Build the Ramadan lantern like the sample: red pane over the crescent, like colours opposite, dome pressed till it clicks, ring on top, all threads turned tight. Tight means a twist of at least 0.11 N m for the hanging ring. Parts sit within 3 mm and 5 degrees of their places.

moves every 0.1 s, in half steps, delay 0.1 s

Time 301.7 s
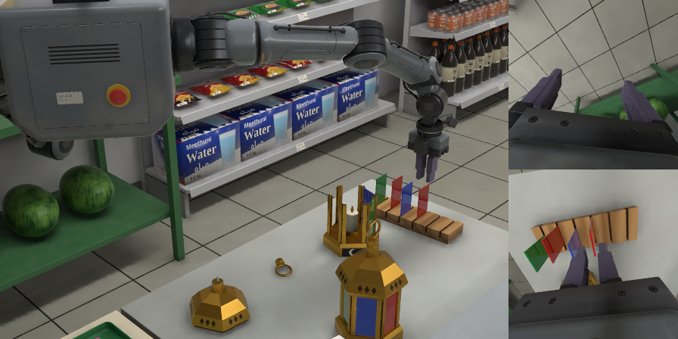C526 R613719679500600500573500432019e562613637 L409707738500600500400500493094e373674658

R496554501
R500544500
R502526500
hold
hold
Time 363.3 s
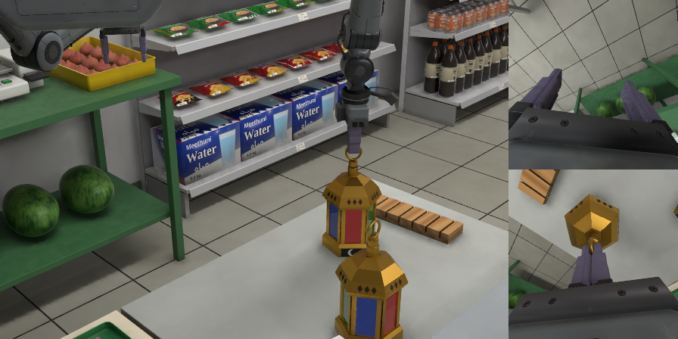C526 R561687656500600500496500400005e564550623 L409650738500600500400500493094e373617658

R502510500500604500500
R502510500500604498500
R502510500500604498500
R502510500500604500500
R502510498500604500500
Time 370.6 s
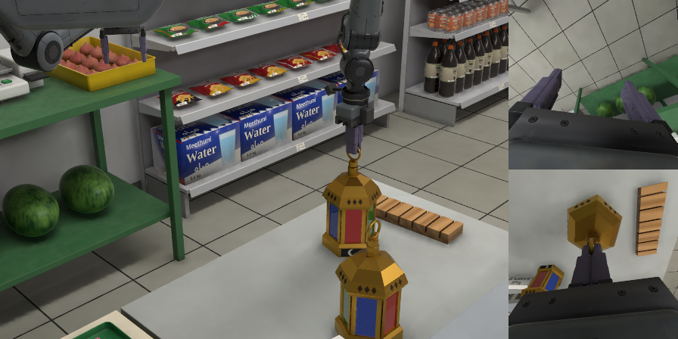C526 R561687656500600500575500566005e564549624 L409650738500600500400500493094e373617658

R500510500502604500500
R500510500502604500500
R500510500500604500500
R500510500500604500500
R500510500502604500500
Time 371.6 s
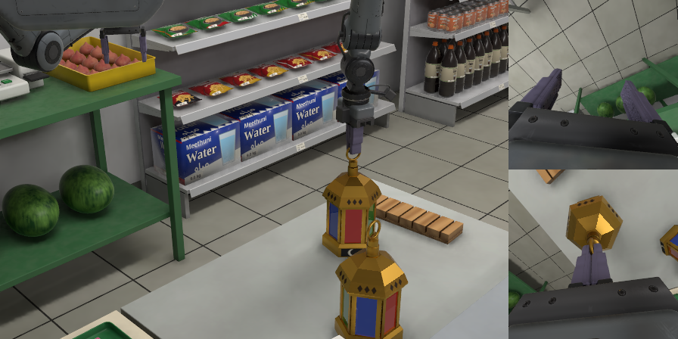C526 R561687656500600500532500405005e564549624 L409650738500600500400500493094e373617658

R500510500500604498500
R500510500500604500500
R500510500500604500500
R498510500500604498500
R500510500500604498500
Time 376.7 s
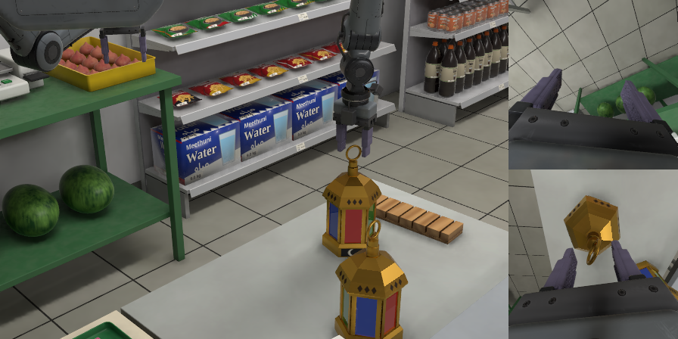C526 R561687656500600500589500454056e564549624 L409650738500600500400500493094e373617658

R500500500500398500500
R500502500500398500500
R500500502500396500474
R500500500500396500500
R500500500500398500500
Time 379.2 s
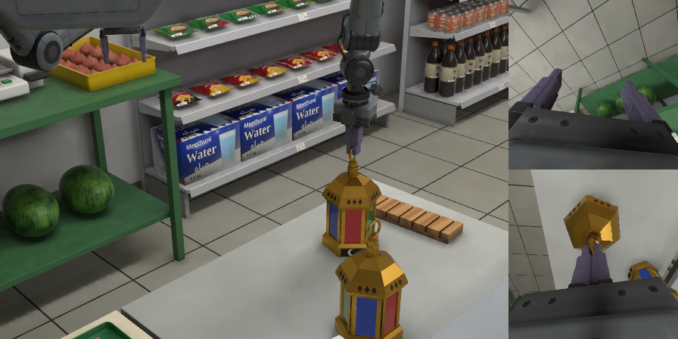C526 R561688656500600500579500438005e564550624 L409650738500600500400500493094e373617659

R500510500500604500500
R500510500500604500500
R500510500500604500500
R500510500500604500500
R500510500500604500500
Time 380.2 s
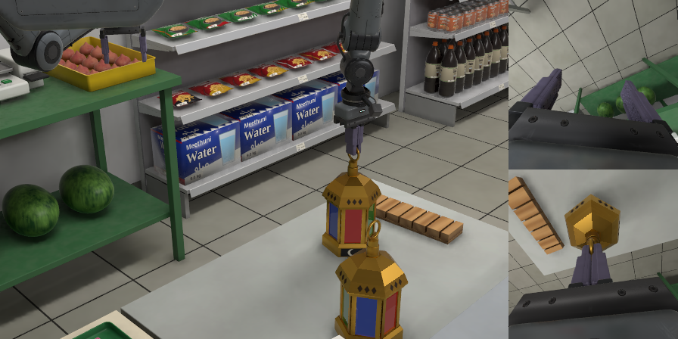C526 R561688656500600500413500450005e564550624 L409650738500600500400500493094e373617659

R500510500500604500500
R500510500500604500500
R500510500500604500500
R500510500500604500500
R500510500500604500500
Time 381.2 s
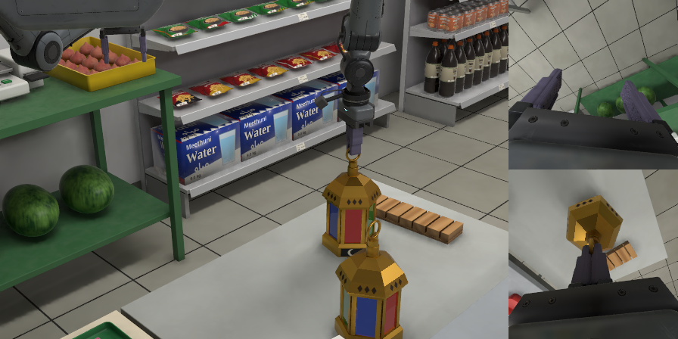C526 R561688656500600500465500594005e564550623 L409650738500600500400500493094e373617659

hold
R500510500500500500540
R500510500500500500540
R500510500500500500540
R500510500500500500540
R500510500500500500540
R500502500500500500534
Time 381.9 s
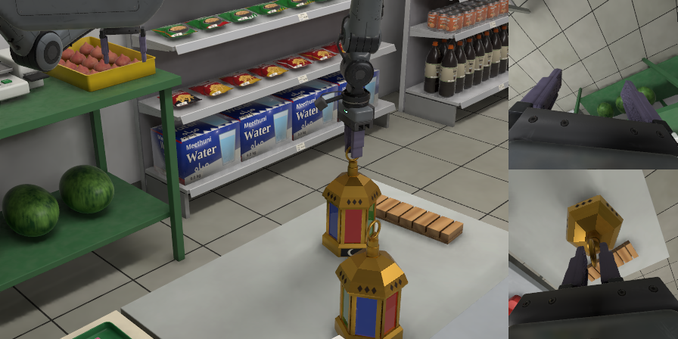C526 R561689656500600500465500594029e564551624 L409650738500600500400500493094e373617659

hold
hold
hold
hold
R500498500500498500500
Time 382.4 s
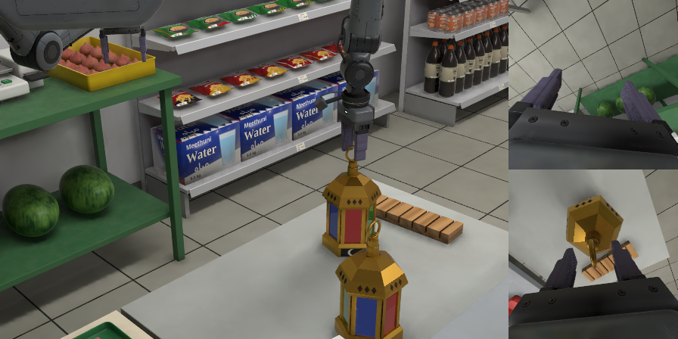C526 R561689656500600500465500594056e564551624 L409650738500600500400500493094e373617659

R500496500500486500500
R500494500500466500500
R500494500500436500500
R500498500500412500500
R500500500500400500500
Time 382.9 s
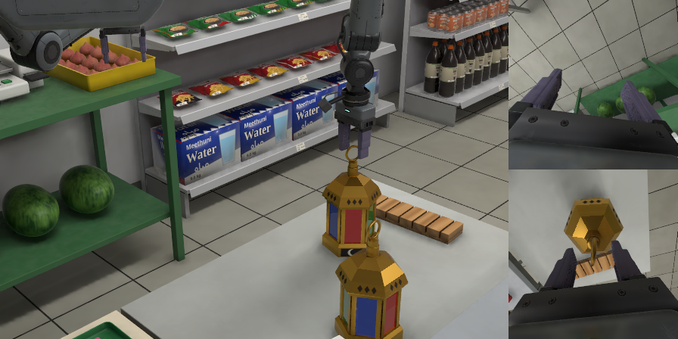C526 R561688656500600500434500575056e564550623 L409650738500600500400500493094e373617659

R500500500500398500500
R500500502500398500500
R500502500500398500500
R498500500500398500500e501504494 Le500500500
R500500500500398500500
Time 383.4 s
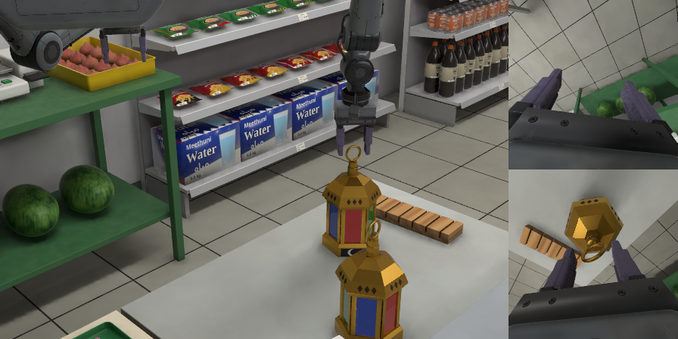C526 R561688656500600500401500487056e564550624 L409650738500600500400500493094e373617659

R500500502500398500500
R500500498500398500500
R500500498500398500500
R500500500500398500500
R500500500500398500500
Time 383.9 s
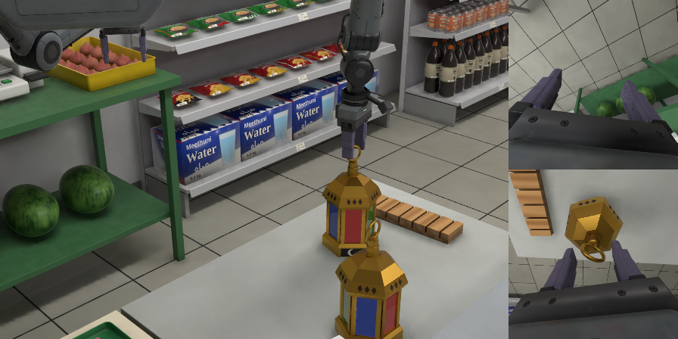C526 R561688656500600500455500411056e564550623 L409650738500600500400500493094e373617659

R500500500500398500500
R500500500500398500500
R500500502500398500500
R500502500500398500500
R500500500500398500500
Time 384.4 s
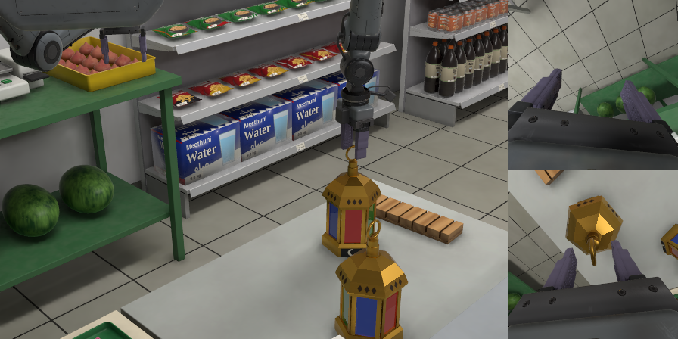C526 R561688656500600500549500413056e564550624 L409650738500600500400500493094e373617659

R500500500500396500500
R500500500500396500500
R500500500500398500500
R500500500500398500500
R500500500500398500500
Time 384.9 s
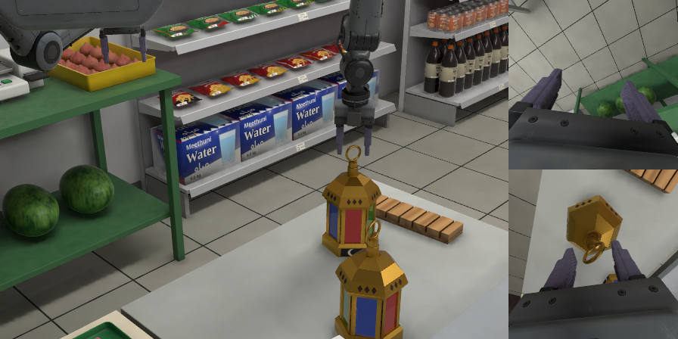C526 R561688656500600500600500492056e564550625 L409650738500600500400500493094e373617659

R500500500500398500474
R500500500500398500500
R500500500500398500500
R500500500500398500500e501502494 Le500500500
R500500500500404500500
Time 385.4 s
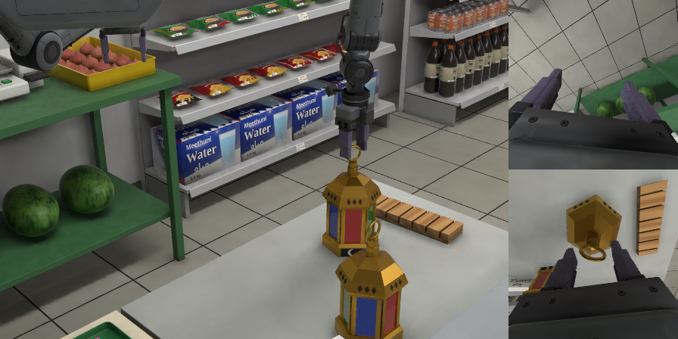C526 R561688656500600500562500578047e564549625 L409650738500600500400500493094e373617659

R500500500500440500500
hold
hold
R500500500500500500470
hold
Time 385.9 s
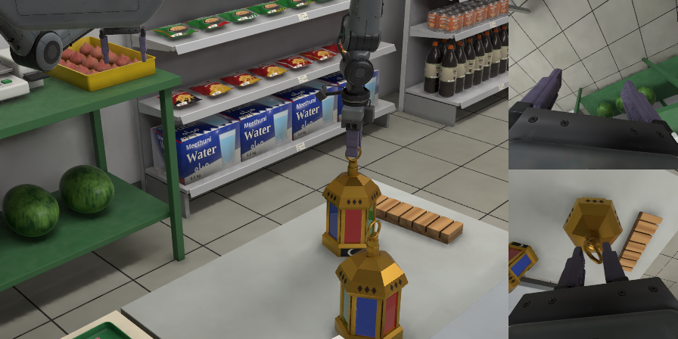C526 R561688656500600500530499595030e564549624 L409650738500600500400500493094e373617659

hold
hold
hold
hold
hold
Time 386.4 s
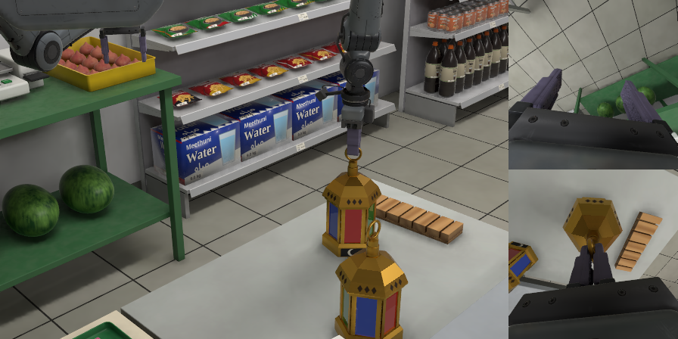C526 R561688656501600500530499595005e564549624 L409650738500600500400500493094e373617659

hold
R498502500500502500500
R498506500500516500500
R500510500500534502500
R498512500500564502500
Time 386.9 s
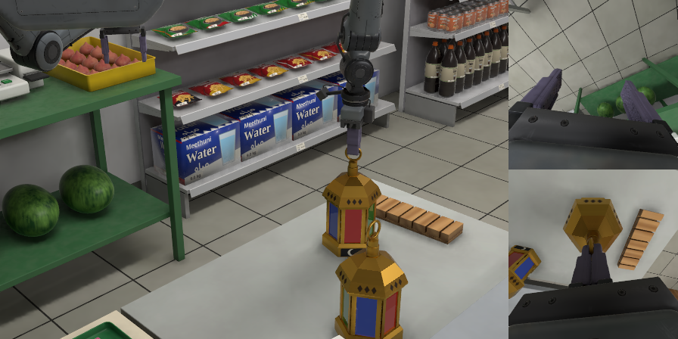C526 R561688656500600500538500592005e564550624 L409650738500600500400500493094e373617659

R498512500500592500500
R498512500500604500500
R498512500500606500500
R500512500500606500500
R500512500502606500500
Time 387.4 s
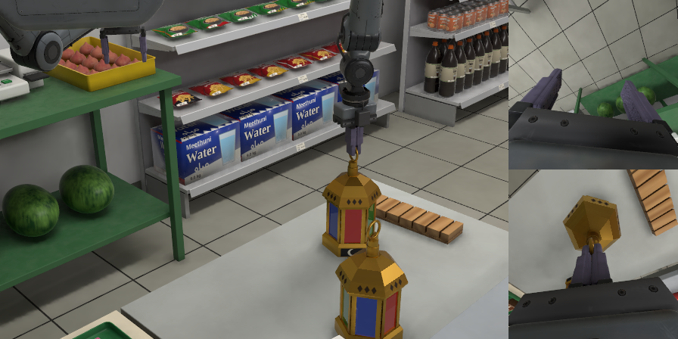C526 R561688656500600500596500529005e564550625 L409650738500600500400500493094e373617659

R500512500502604500500
R500512500500604500500
R500512500500606500500
R500512500502606500500
R500512500500606498500
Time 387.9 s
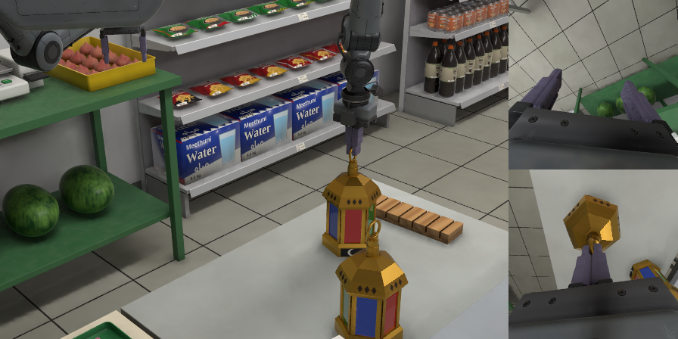C526 R561688656500600500577500436005e564550625 L409650738500600500400500493094e373617659

R500512500500606498500
R500512500500606498500
R502512500500606500500
R502512500500606500500
R500512500500606498500
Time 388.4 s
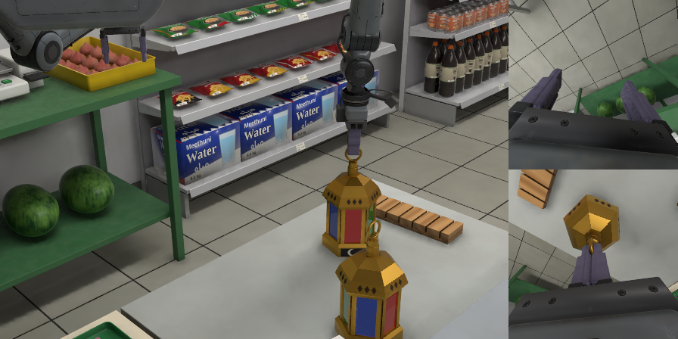C526 R561688656499600500488500401005e564550625 L409650738500600500400500493094e373617659

R500512500500606498500
R502512500500606500500e500512498 Le500500500
R502512498500606498500
R500512498500606498500
R500512498500606500500
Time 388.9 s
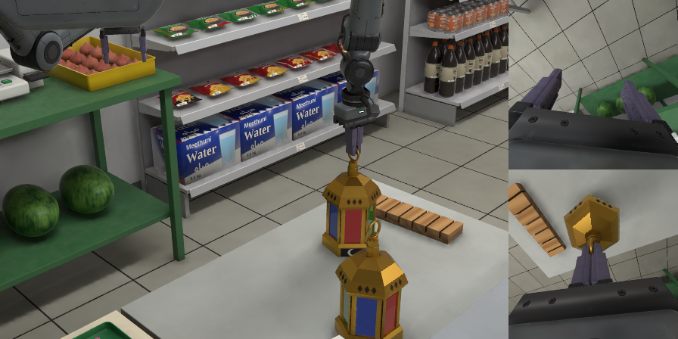C526 R561688656500600500410500457005e564550624 L409650738500600500400500493094e373617659

R500512498500606500500
R500512498500606500500
R500512498500606500500
R500512498500606500500
R500512498500606500500
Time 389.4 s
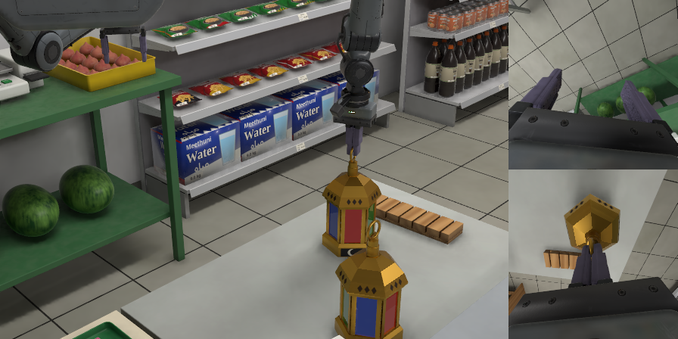C526 R561688656500600500415500553005e564550624 L409650738500600500400500493094e373617659

R500512498500604500500
R500512498500598500500
R498512498500562500500
R498512498500524500500
R498512498
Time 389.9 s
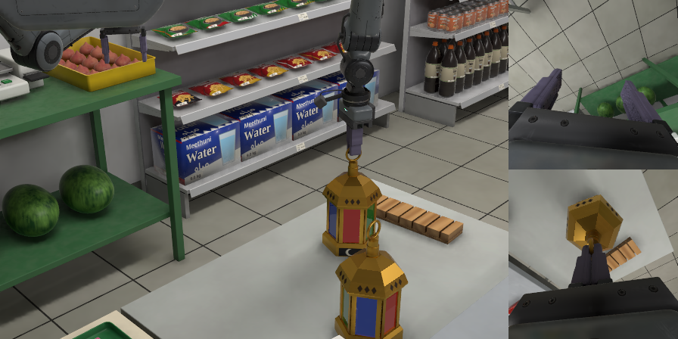C526 R561688656500600500473500596005e564550624 L409650738500600500400500493094e373617659

hold
R498512498500504500540
R498512498500504500540
R498512498500504500540
R498512498500504500540
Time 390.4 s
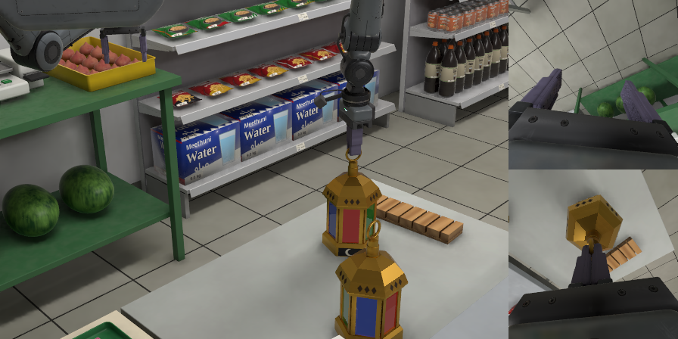C526 R561688656500600500474500596005e564550624 L409650738500600500400500493094e373617659

R498508500500504500540
R502500502500502500530
hold
hold
R500496500
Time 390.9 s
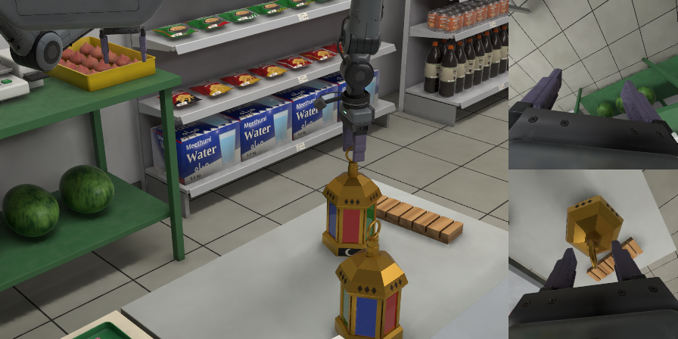C526 R561690656500600500475500597056e564551625 L409650738500600500400500493094e373617659

R500472500500498500500
R502444498504496499500e502464455
R503428485512498500500e497444427
R502426467519500503500e489434408
R504436446521500502500e481432408
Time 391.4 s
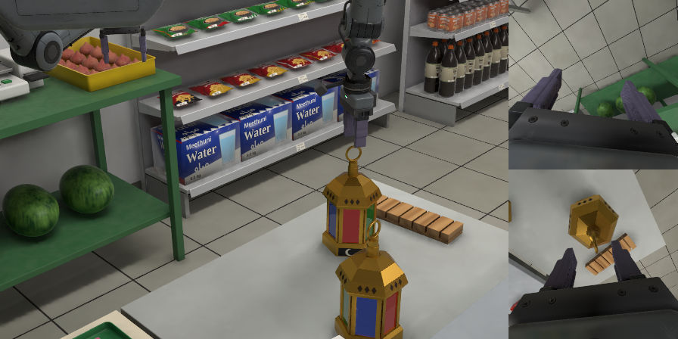C526 R561677653500600506474494596056e564543615 L409650738500600500400500493094e373617659

R507450436521500502500e476436423
R504466444517500503500
R503476463511500502500
R501488482
hold
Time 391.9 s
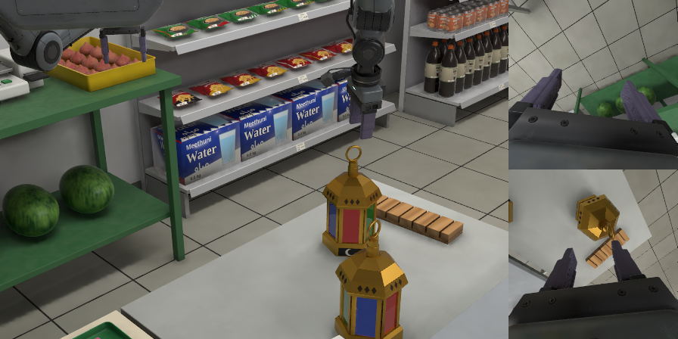C526 R563666640498598521474480594056e558529597 L409650738500600500400500493094e373617659

hold
hold
hold
hold
hold
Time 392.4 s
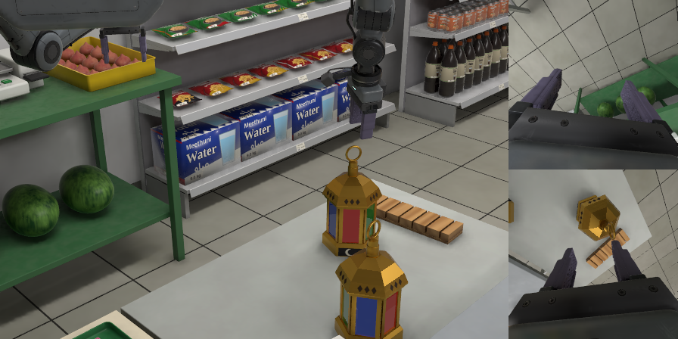C526 R563666640498598521474480594056e558528596 L409650738500600500400500493094e373617659

hold
hold
hold
hold
hold
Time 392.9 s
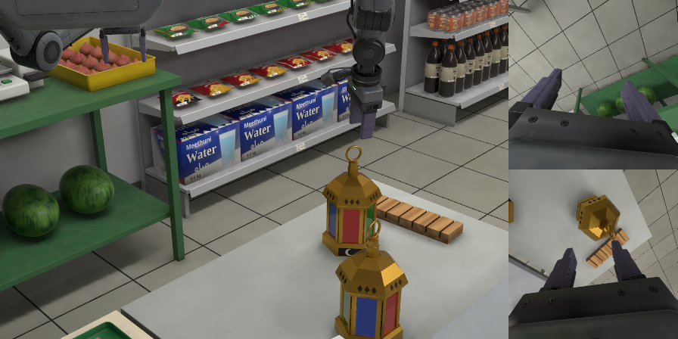C526 R563666640498598521474480594056e558528596 L409650738500600500400500493094e373617659

done
